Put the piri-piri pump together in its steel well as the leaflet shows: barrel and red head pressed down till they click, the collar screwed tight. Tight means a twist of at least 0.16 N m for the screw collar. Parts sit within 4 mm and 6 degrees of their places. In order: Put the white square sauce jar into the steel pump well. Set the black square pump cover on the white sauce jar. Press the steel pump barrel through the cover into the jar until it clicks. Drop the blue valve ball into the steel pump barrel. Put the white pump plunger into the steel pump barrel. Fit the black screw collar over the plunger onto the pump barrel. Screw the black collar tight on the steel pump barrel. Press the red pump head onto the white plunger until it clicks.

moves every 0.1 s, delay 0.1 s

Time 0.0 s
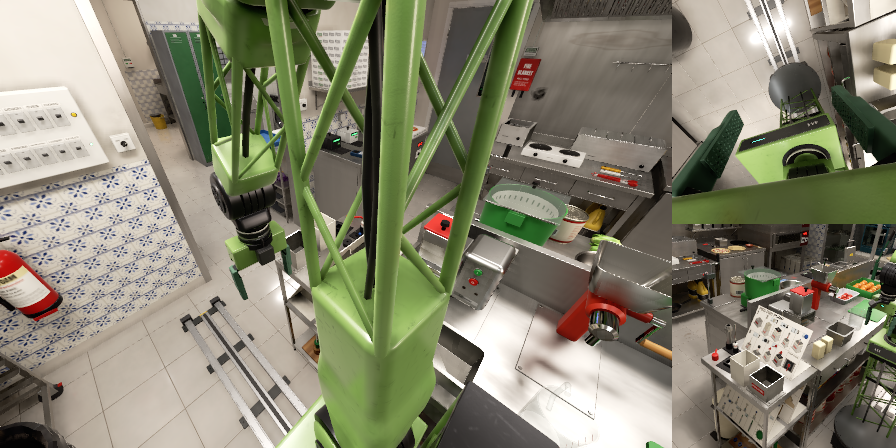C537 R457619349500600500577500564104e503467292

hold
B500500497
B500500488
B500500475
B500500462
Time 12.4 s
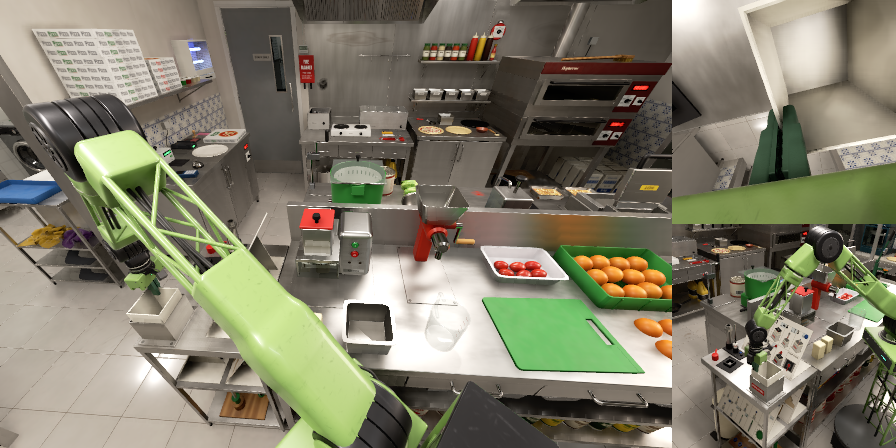C537 R336693396500600500494500400002e393536359

hold
hold
R500501500500500500520
hold
hold
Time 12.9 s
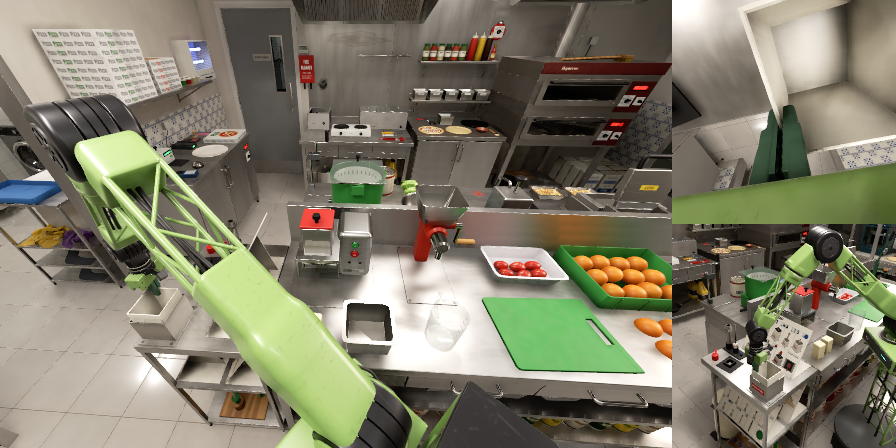C537 R336693396500600500494500400005e393536359

hold
hold
hold
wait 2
R500494500
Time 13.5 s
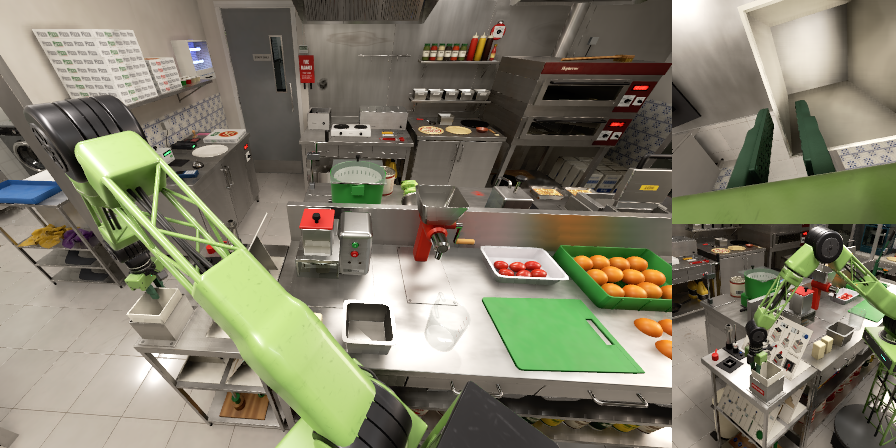C537 R336694396500600500494500400026e393536359

R500486500
R500476499
R500470500
R500467503
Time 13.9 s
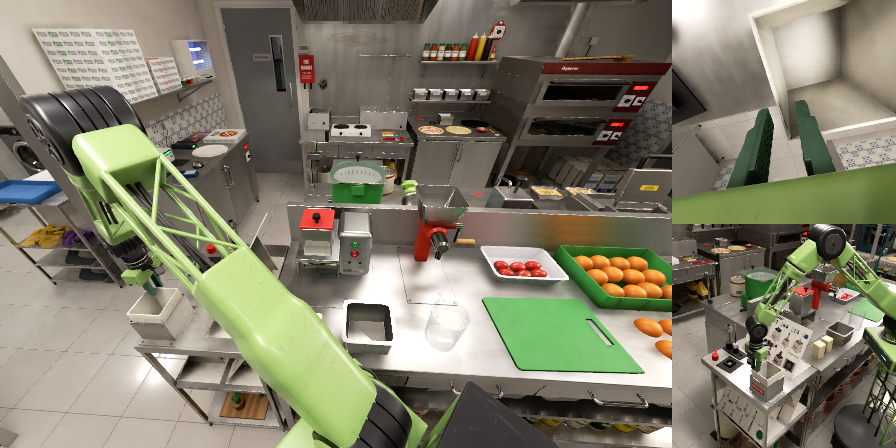C537 R336686395500600500494500400026e395533357

R501470507500500500540
R503481519500499500540
R506493532500498500540
R508499548500497499535
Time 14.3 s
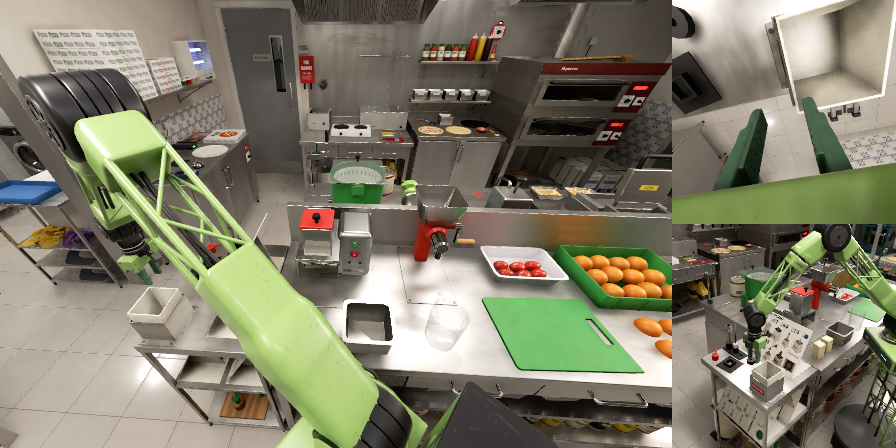C537 R337676401499600500495500400047e401526357

R509500557500496500500
R510501563500496500500
R511501564500496500500
R510503563500496500500
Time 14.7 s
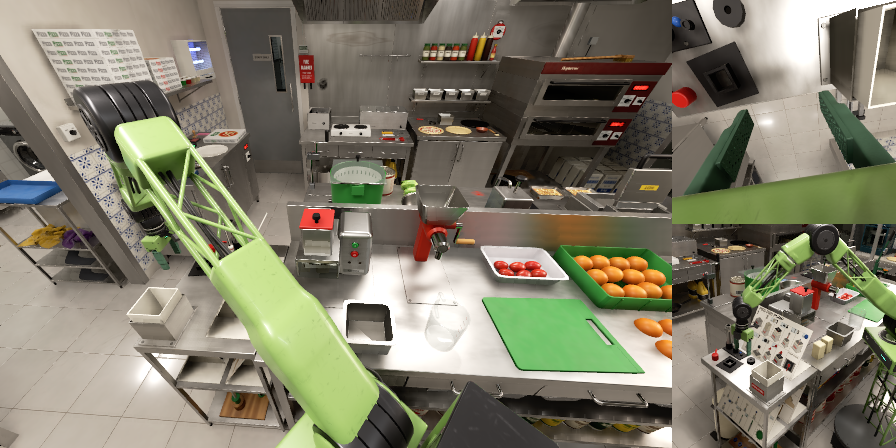C537 R341676426500600499501499400076e405532370

R510506560501496500500
R508514550501496500500
R506522537
R504530524501499500500
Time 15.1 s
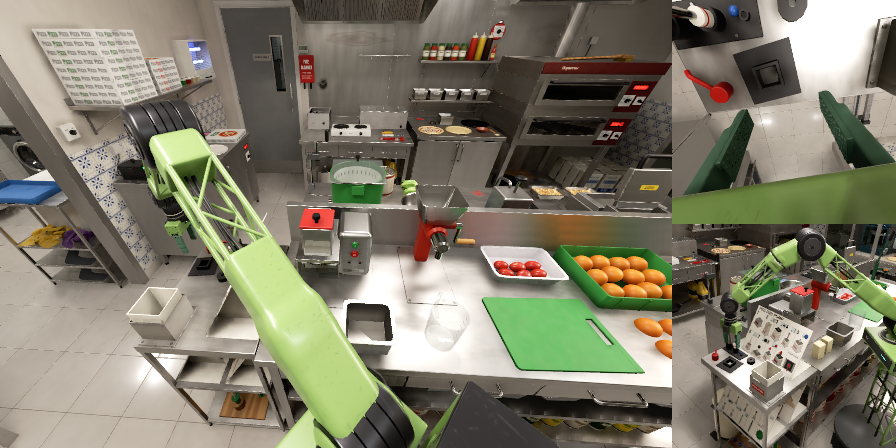C537 R345680450500600499507499400076e408542385

R502534514501499500500
R500535506
R500534502
R500527501
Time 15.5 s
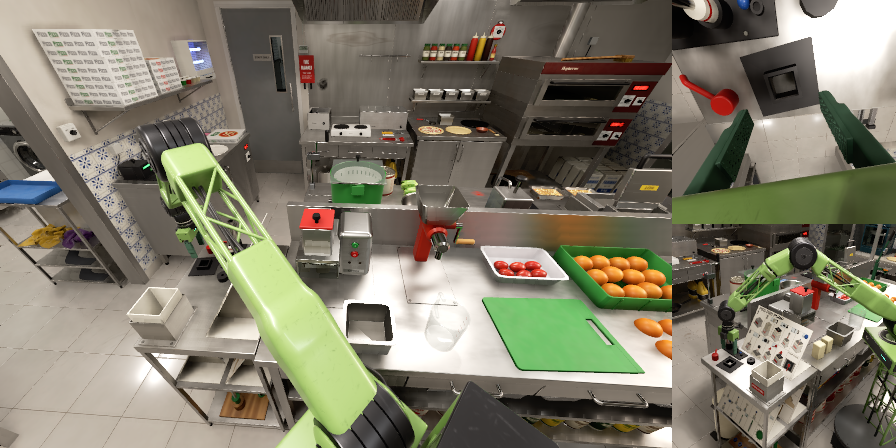C537 R346694455500600500508500400076e406553392

R501518500
R500508500
R500503499
hold
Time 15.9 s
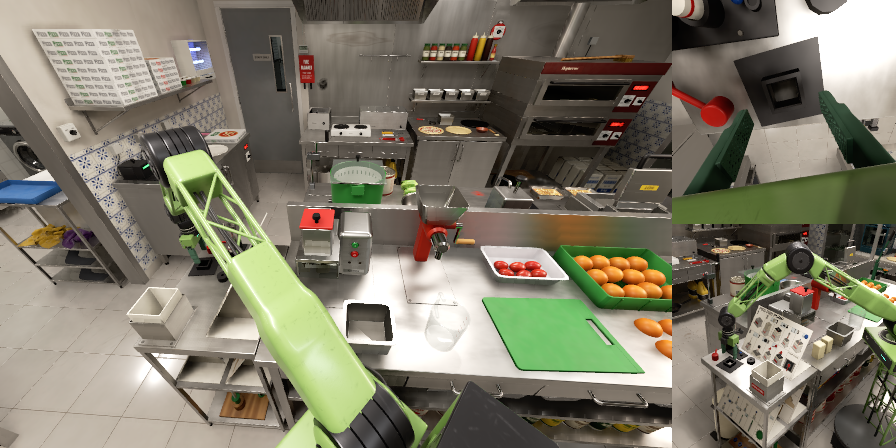C537 R346701455500600500508500400076e404559394

hold
R500504500
R500509500
R500516500
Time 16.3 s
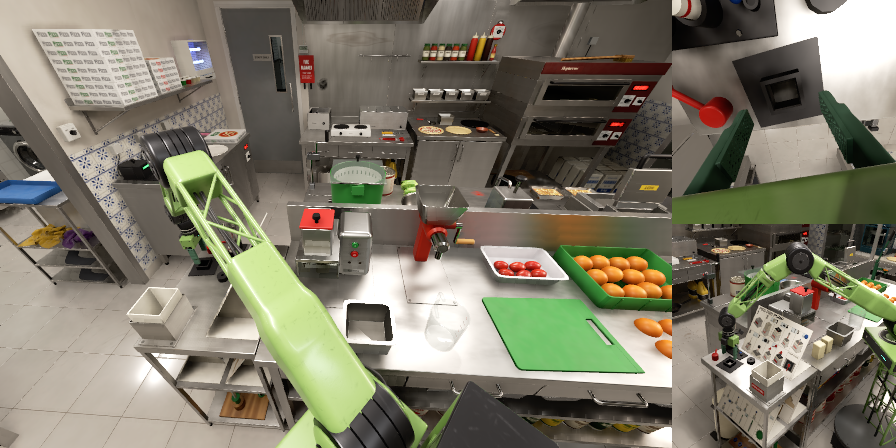C537 R346702455500600500508500400076e404559394

R500522500
R500525500
R500524500
R500518500
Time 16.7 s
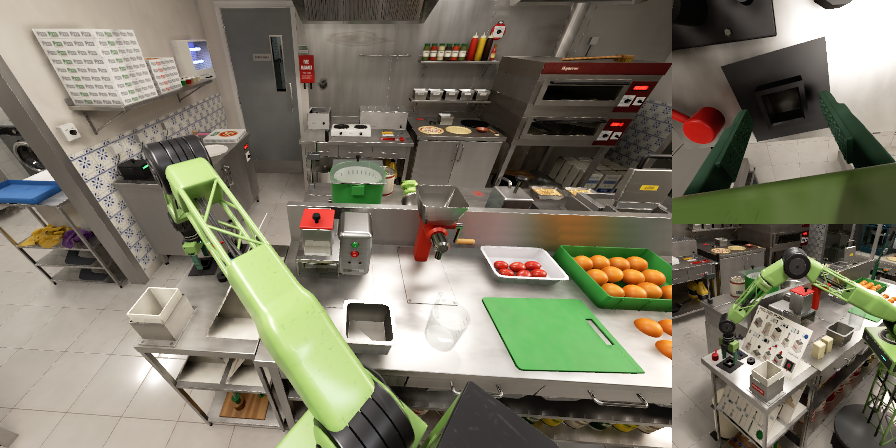C537 R346712455500600500508500400076e402565396

R500511500
R500505500
hold
R500500500499500500500
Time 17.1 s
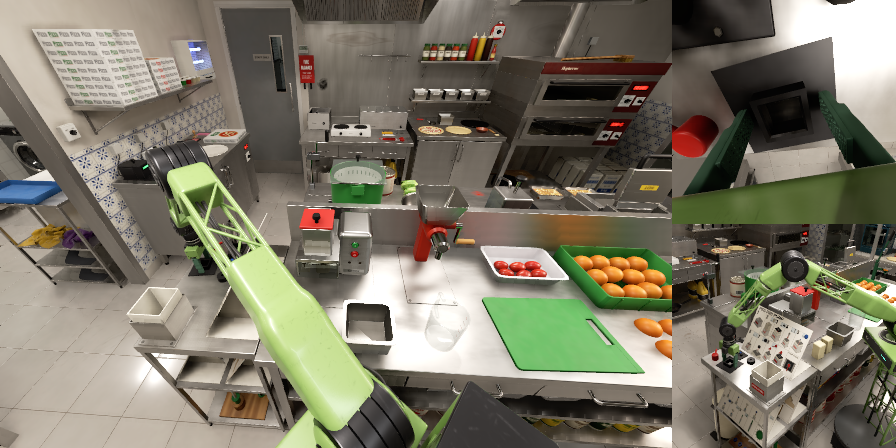C537 R346716455500600500508500400076e400569397

R500500500499500500467
R500500500
hold
hold
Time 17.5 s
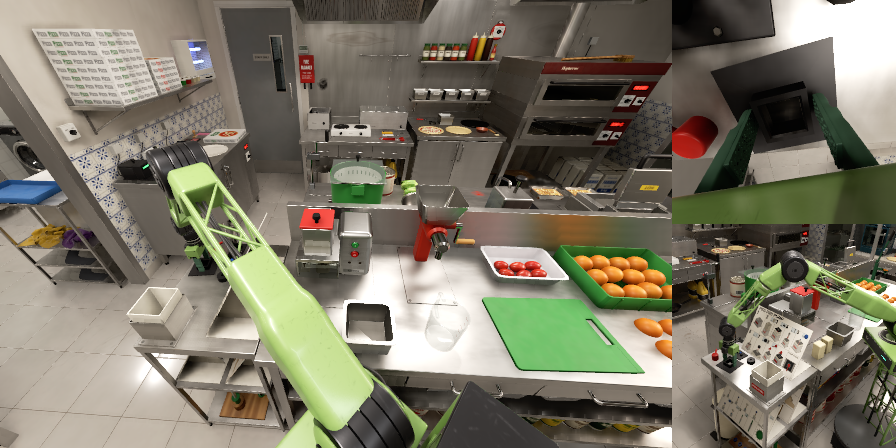C537 R346716455500600499508499400056e401569398

hold
hold
hold
hold
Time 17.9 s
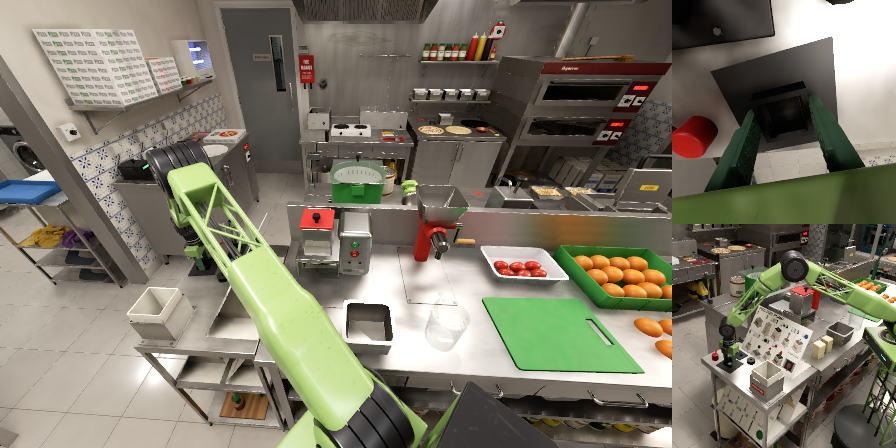C537 R346716455500600499508499400051e400569398

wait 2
R500494500
R500486499
R500473495
R500462491
R500450485
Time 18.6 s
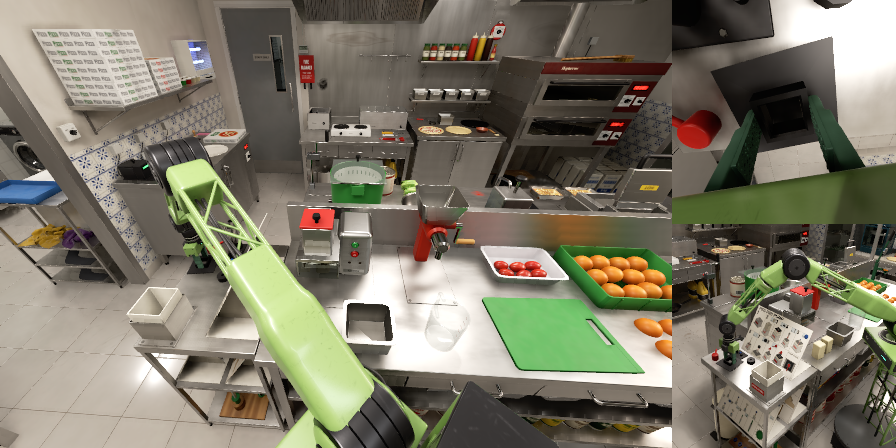C537 R346710454500600499508499400051e402564396

R499444479
R498442475
R499445470
R499454461500502500500
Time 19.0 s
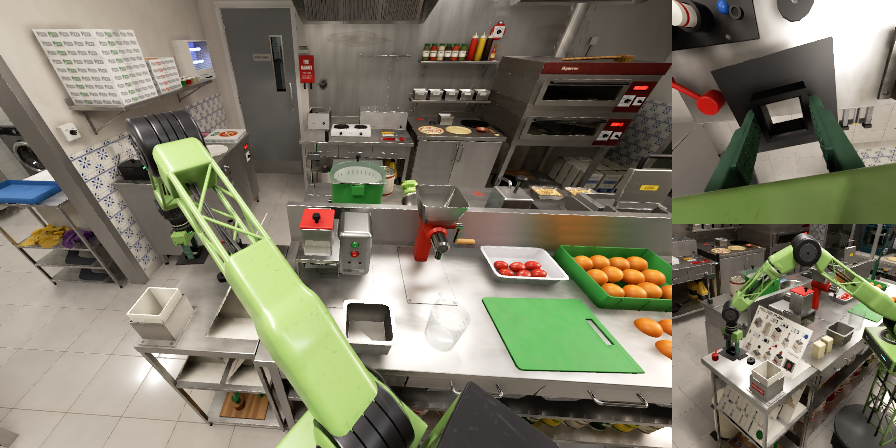C537 R345687446500600500508500400051e406546386

R498464451500503500500
R496479442499503499500
R497491439499504499500
R497498437499504500500
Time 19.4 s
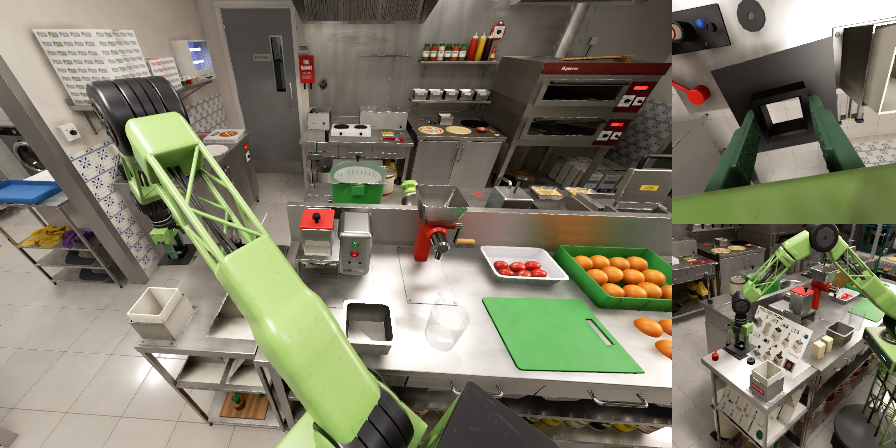C537 R344672426500600500504500400051e408529371

R498499436500504500500
R497500438500504500500
R497501442499504500500
R498501452499503500500
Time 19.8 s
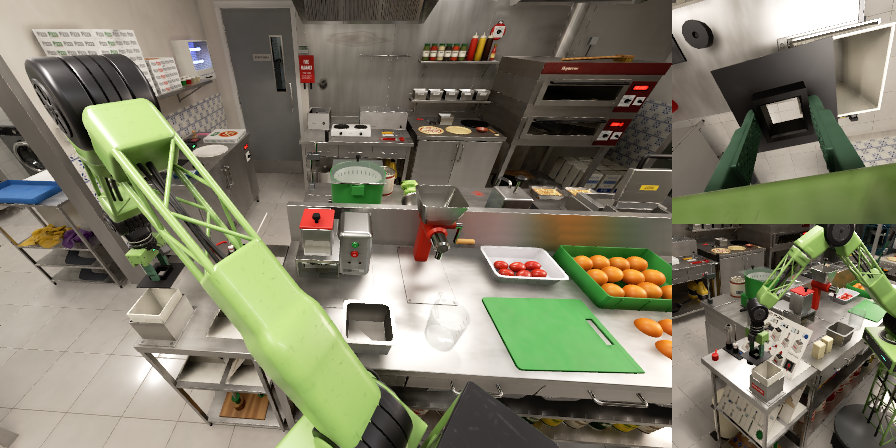C537 R343671398500600500498500400051e406521355

R499503464500502500500
R499508479
R500510491499501500500
R500508498
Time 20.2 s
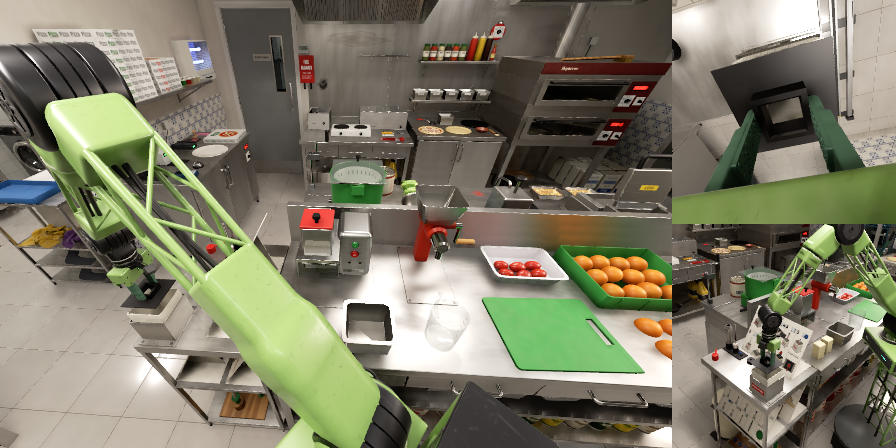C537 R343673382500600500495500400051e403518347

hold
hold
hold
R500503500
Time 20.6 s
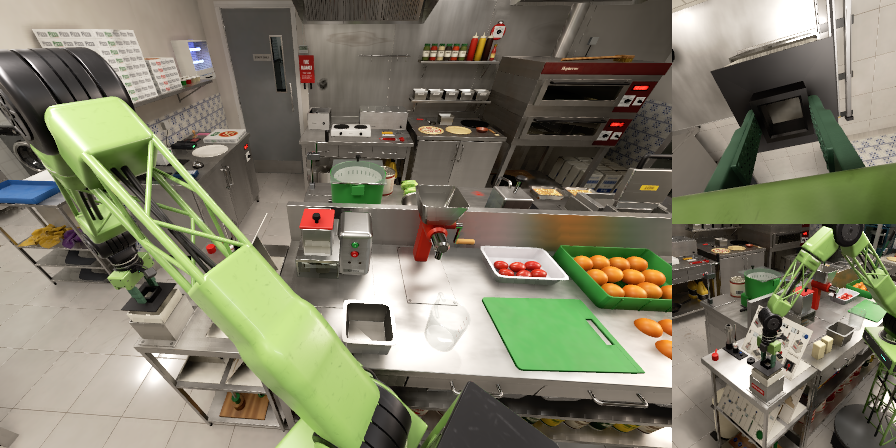C537 R343675382500600499494499400051e402519347

R500506500
R500510500
R501511500
R501510500
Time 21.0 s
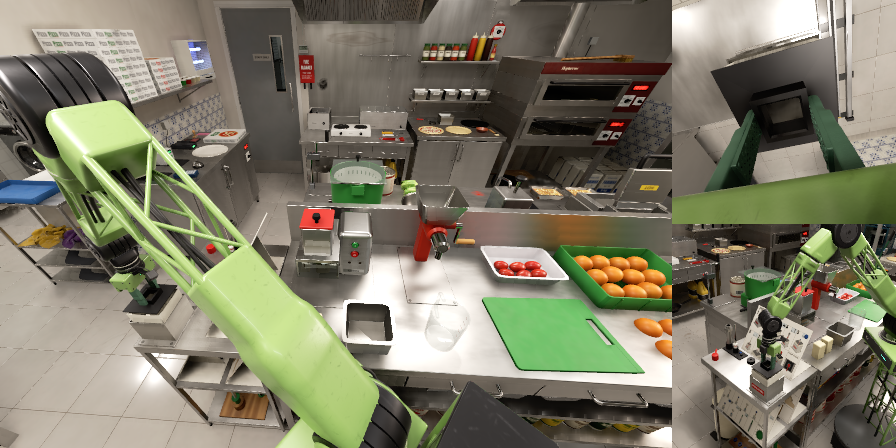C537 R343678382500600499494499400051e401521348

R500507501
hold
R500501500
hold
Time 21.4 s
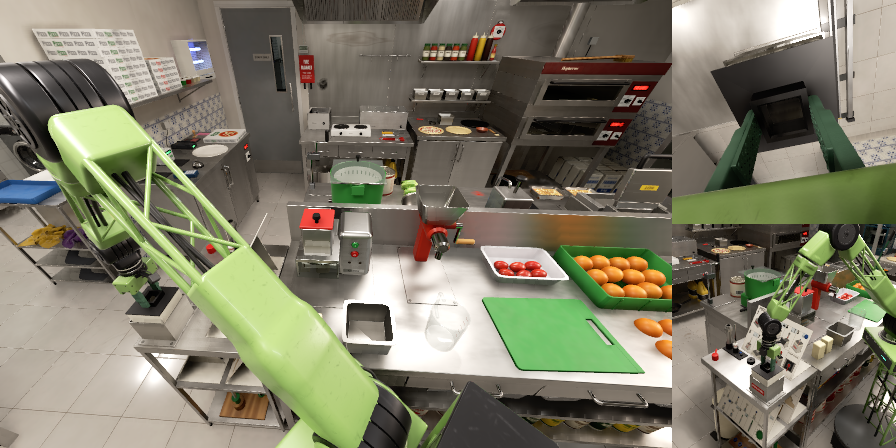C537 R343681382500600499494499400051e400523349

hold
R499500500501500499515
hold
R500500500500500500500
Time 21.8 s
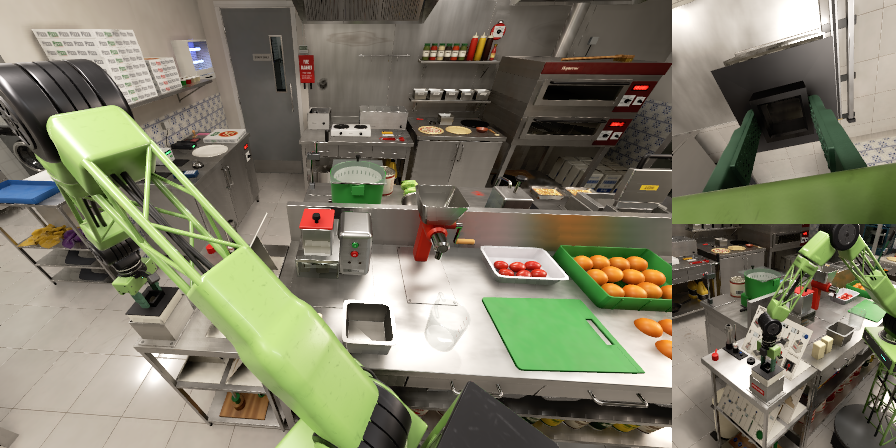C537 R343681382501600500494500400057e399523348

hold
hold
hold
R500495500
R501488501
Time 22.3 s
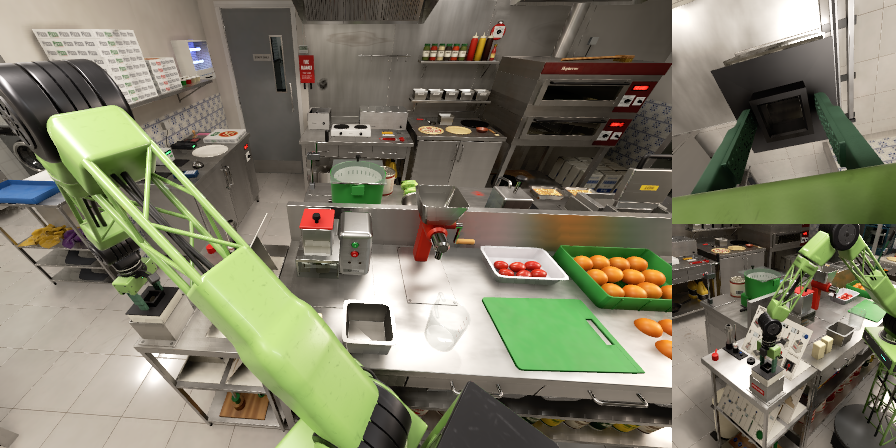C537 R343681382501600500494500400066e400523348

R502481506
R504478515
R509481529
R513485541500500500478
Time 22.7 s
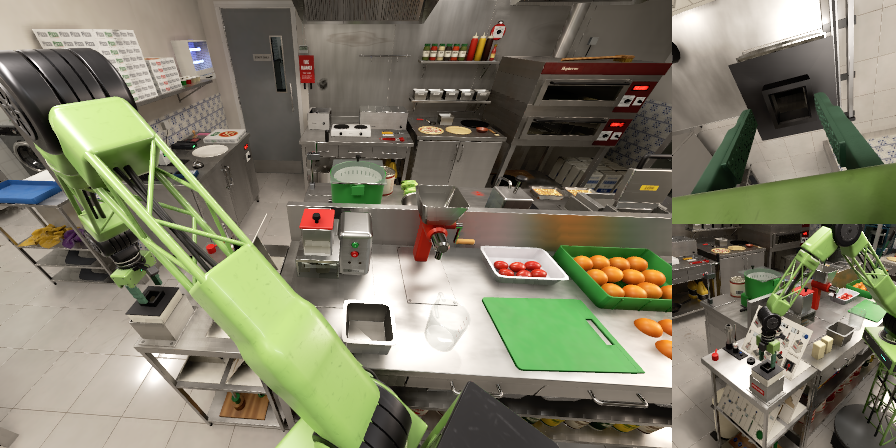C537 R344674385500600500494500400066e404519348

R515489551
R516492556
R516494558
R517496558
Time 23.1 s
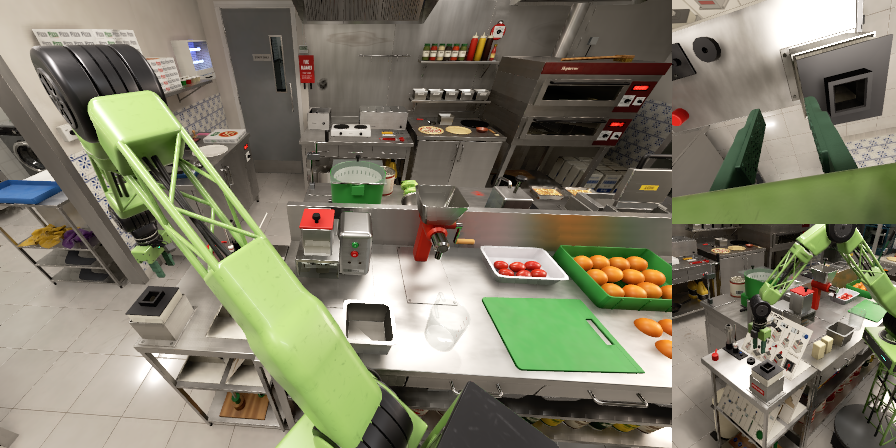C537 R350668405500600500494500400044e411519359

R517497557
R517498558
R517497558
R517497557
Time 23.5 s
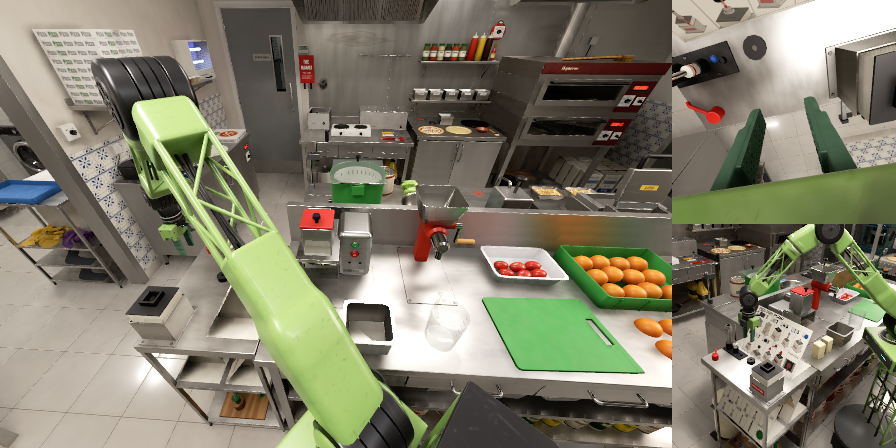C537 R357667431500600499494499400044e417524373

R517497557
R517497558
R517497558
R517497557
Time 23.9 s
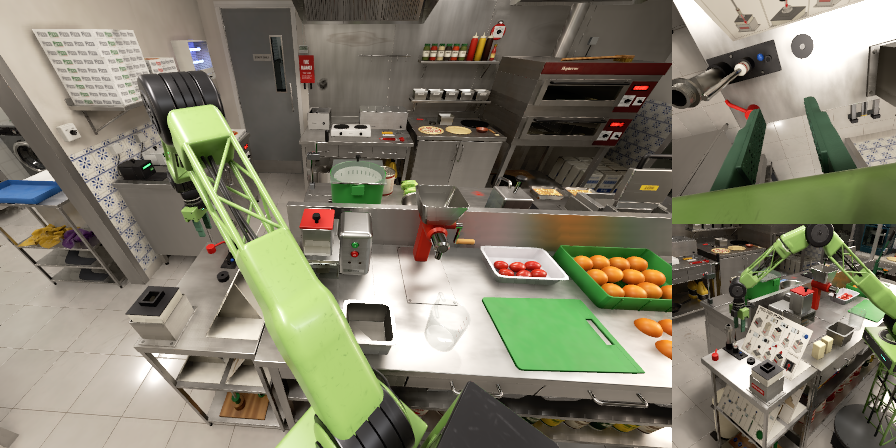C537 R365665456500600499494499400044e423531386

R516498555
R515498552
R512500541
R509503530
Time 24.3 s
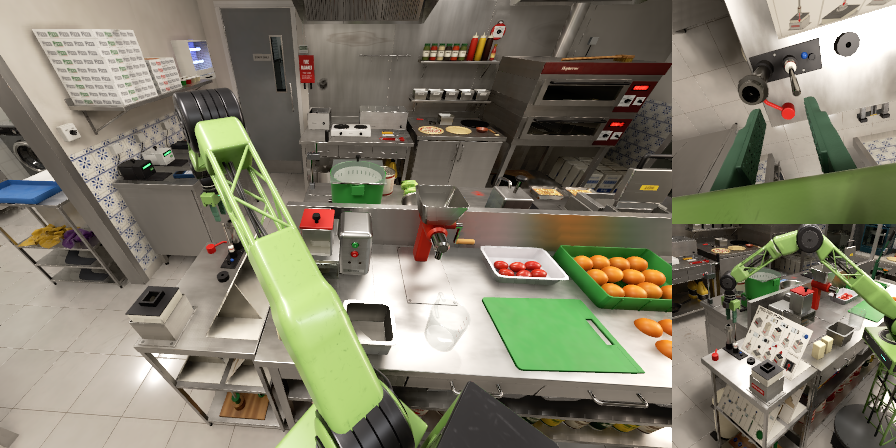C537 R372664479501600499494499400044e428540399

R505507517
R502510508
R500507501
hold
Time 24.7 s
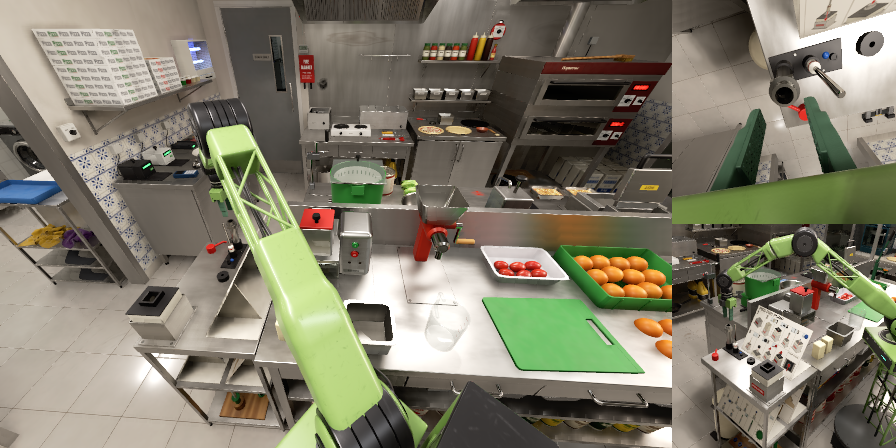C537 R374667488500600500494500400044e429546405

hold
hold
R500507500
R499514500
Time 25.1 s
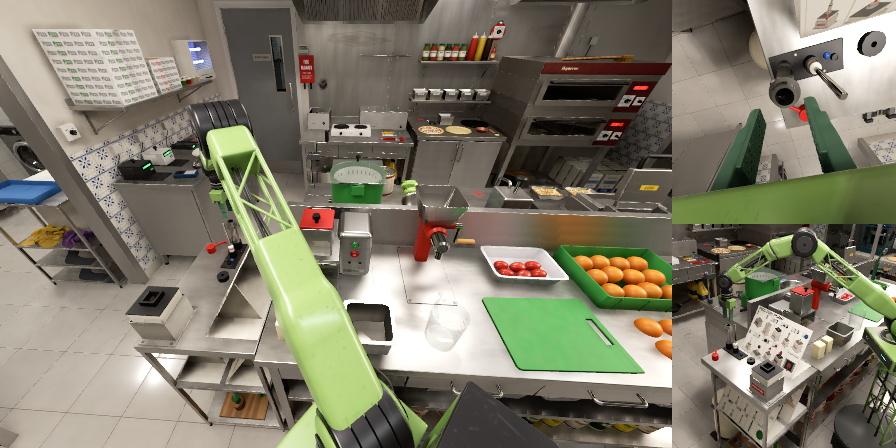C537 R374668488500600500494500400044e429546405

R499523500500500501500
R499527499
R500525499
R500518500
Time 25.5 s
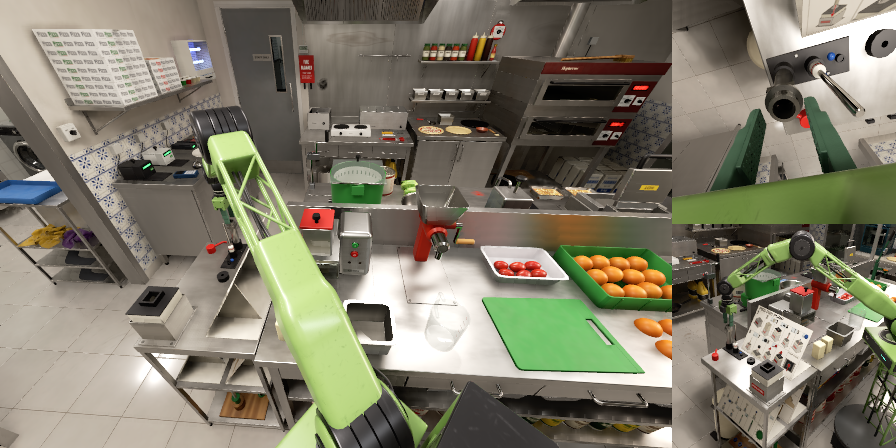C537 R374678488500600500494500400044e428550407

R500509500
hold
hold
R500500500500500500478
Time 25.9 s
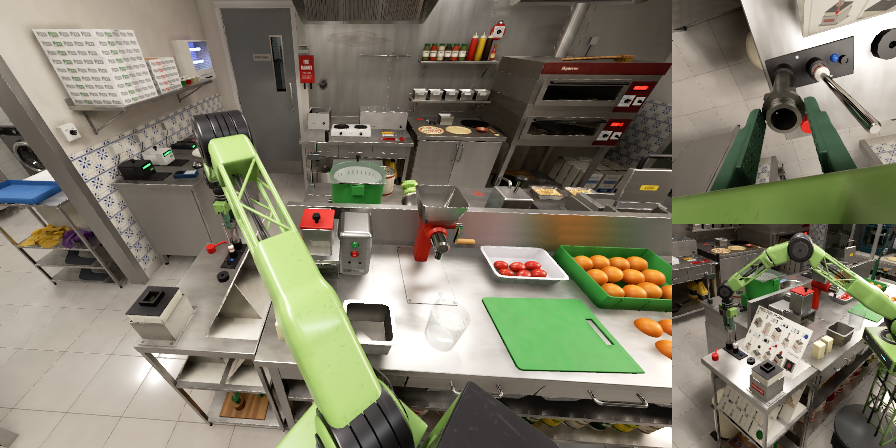C537 R374681488499600500494500400044e427553408

hold
hold
hold
hold
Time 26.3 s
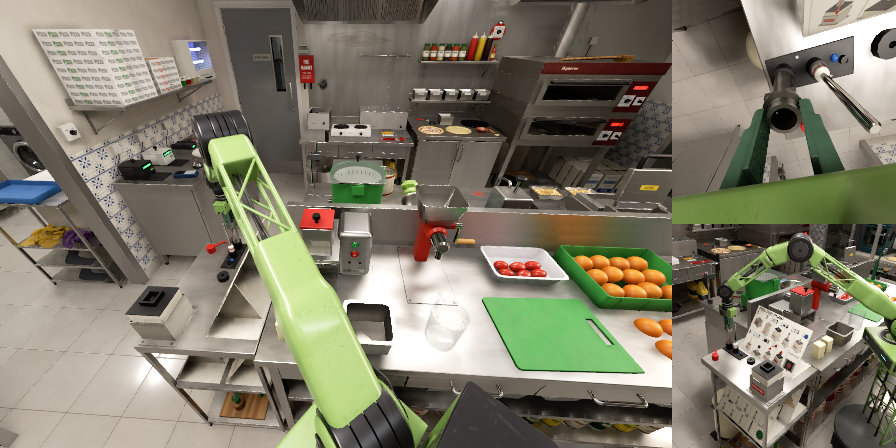C537 R374681488499600500494500400034e427553408

hold
hold
hold
R500494500
R500486500
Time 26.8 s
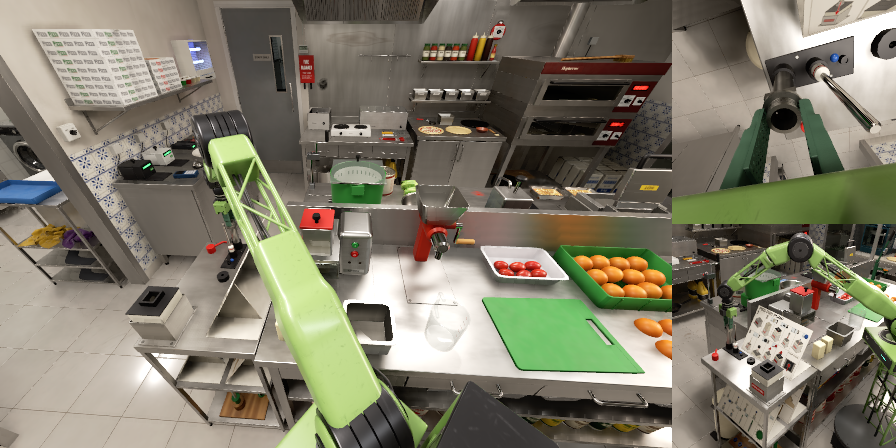C537 R374681488499600500494500400033e427553408

R500474500
R500463500
R500457500
R500453500
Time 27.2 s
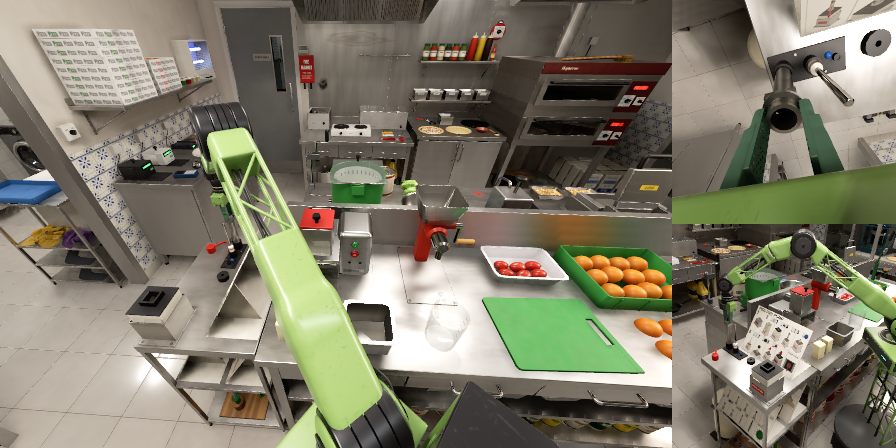C537 R374669488500600500494500400033e429548406

R500446500
R500439500
R500435499
R499437497
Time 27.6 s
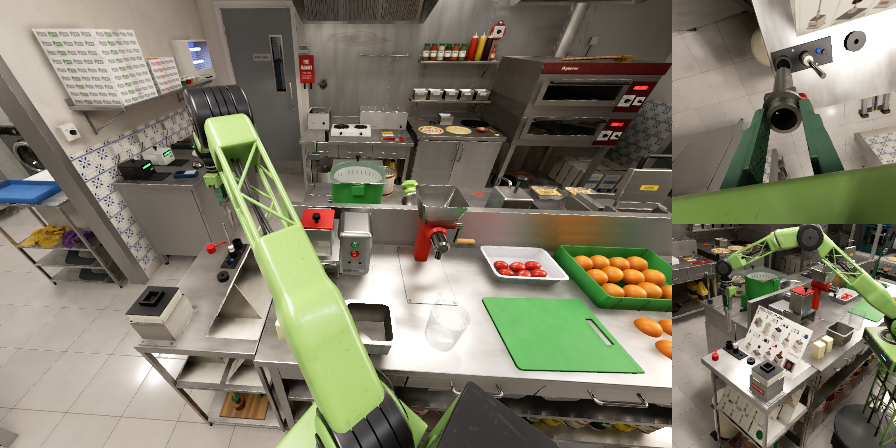C537 R374645488500600500494500400033e432538400

R496444489
R493452478
R488467462
R485480450
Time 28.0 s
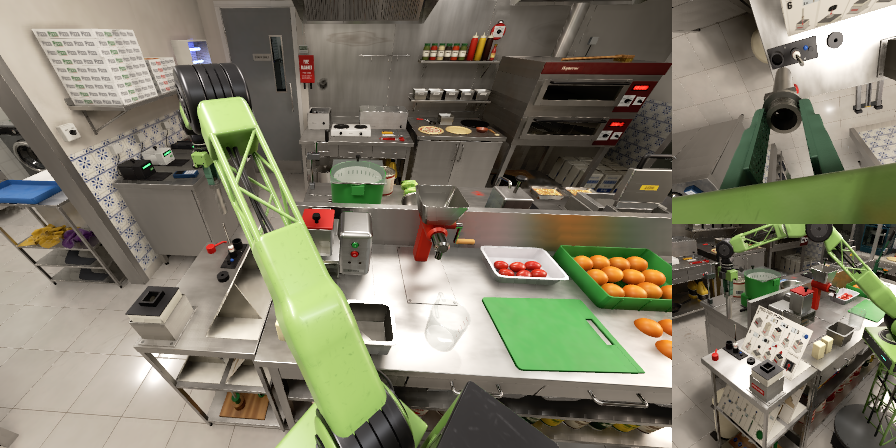C537 R372623481499600500494500400033e435527392

R483491443
R483496440
R483499439
R482499439
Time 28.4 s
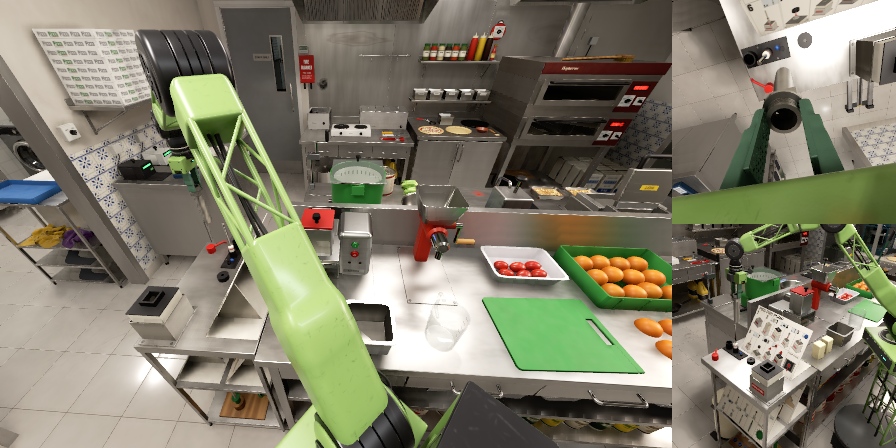C537 R365620456499600500494500400033e434514376

R482498439
R482498439
R483499439
R483499439
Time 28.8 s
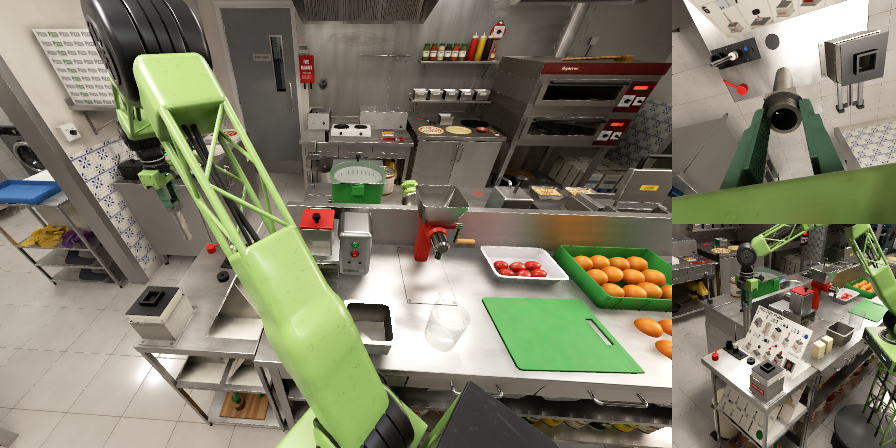C537 R357620430499600500494500400033e432505360

R482499439
R482498439
R482500440
R483502442
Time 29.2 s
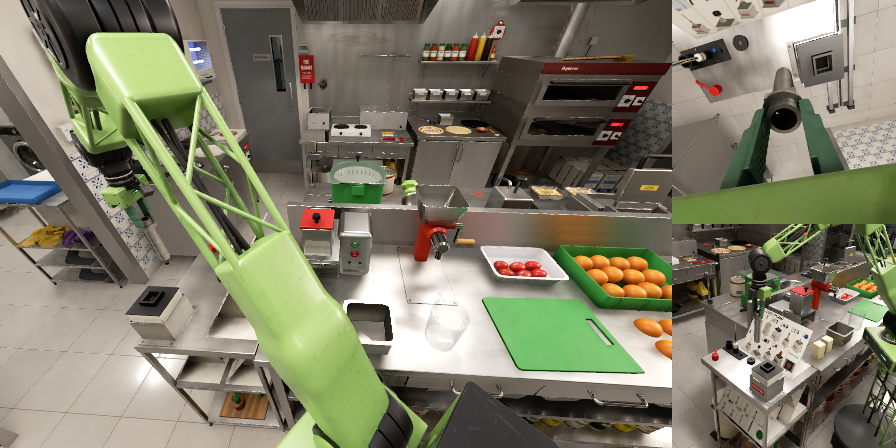C537 R349620403499600500494500400033e430499345

R486510452
R490519464
R494527477
R496529486
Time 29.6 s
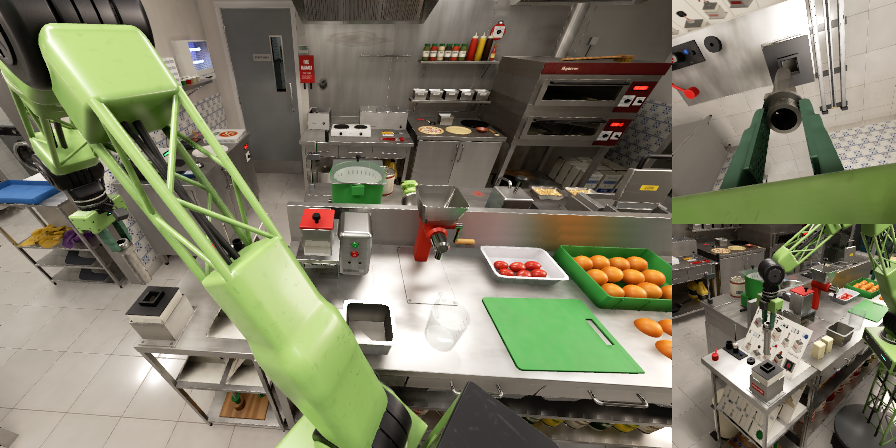C537 R344626384499600500494500400033e426497335

R498524494
R499516498
R501507500
hold
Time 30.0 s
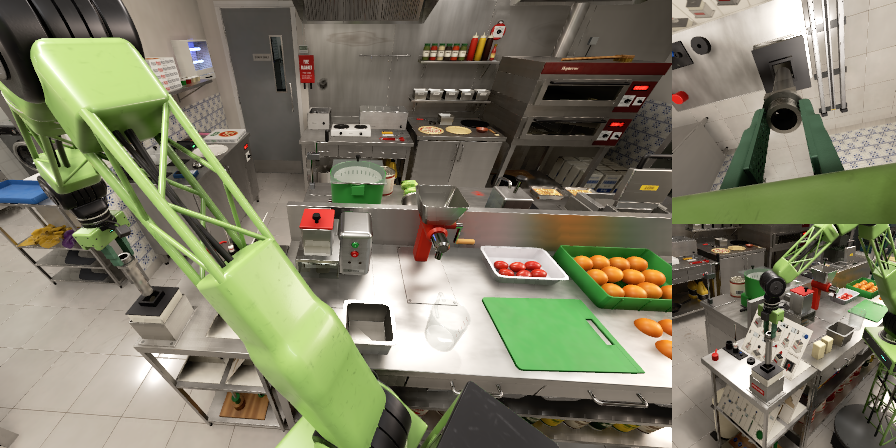C537 R343636381500600500494500400033e421500336

hold
hold
R499505500
R499512501
R499520501
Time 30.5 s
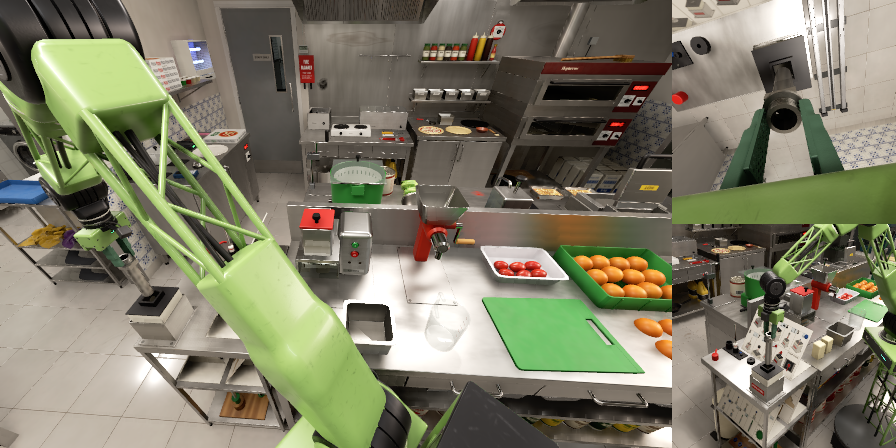C537 R343637382499600500494500400033e420501336

R500526500
R500536499
R500544500
R500548500
